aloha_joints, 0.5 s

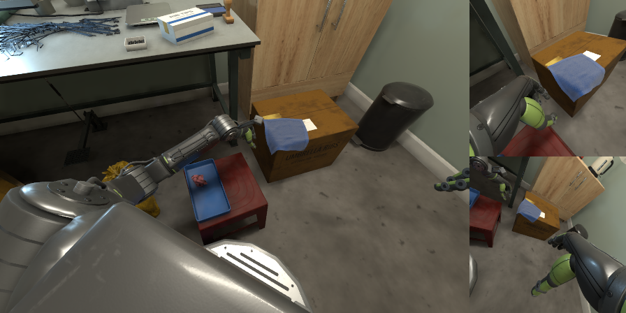R joints 100 84 -74 139 -89 75 -147, 343 -251 686, 0 0 -100, 91 41 0, 96, tips 15 -12 123, 21 106 124, 4 106 125, -13 107 122, -28 104 102. L joints 25 32 -30 95 23 -60 63, 566 199 412, 17 -42 -89, -92 -39 1, 20, tips 15 -22 124, 15 -71 125, 6 -43 74, -10 -40 66, -22 -39 59. Torso joints 22. Camera 85 34 982, 53 28 -80, 46 -89 0
[0.432, 0.555, -0.516, 1.662, 0.408, -1.051, 1.103, 0.21, 0.015, -0.022, 0.124, 0.015, -0.071, 0.125, 0.006, -0.043, 0.074, -0.010, -0.040, 0.066, -0.022, -0.039, 0.059, 1.745, 1.474, -1.291, 2.421, -1.552, 1.303, -2.566, 1.00, 0.015, -0.012, 0.123, 0.021, 0.106, 0.124, 0.004, 0.106, 0.125, -0.013, 0.107, 0.122, -0.028, 0.104, 0.102, 0.022]

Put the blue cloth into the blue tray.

[0.683, 0.287, -0.552, 1.177, 0.389, -0.862, 1.039, 0.29, 0.015, -0.017, 0.125, 0.015, -0.076, 0.126, 0.006, -0.043, 0.075, -0.010, -0.040, 0.066, -0.021, -0.039, 0.060, 1.745, 1.475, -1.291, 2.420, -1.552, 1.302, -2.567, 1.00, 0.015, -0.012, 0.123, 0.021, 0.106, 0.124, 0.004, 0.106, 0.125, -0.013, 0.107, 0.122, -0.028, 0.104, 0.102, 0.022]
